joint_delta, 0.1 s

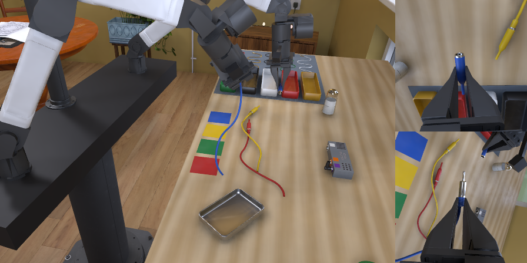R joints 34 31 77 34 74 100, 470 84 215, 34 56 -75, 75 32 58, 8. L joints -4 53 53 67 87 90, 578 288 93, 14 -4 -99, -99 -7 -14, 12. Camera 604 -699 541, -25 80 -55, 95 30 1

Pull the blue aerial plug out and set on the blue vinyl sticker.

R502533483559450506492 L512566447508488508490
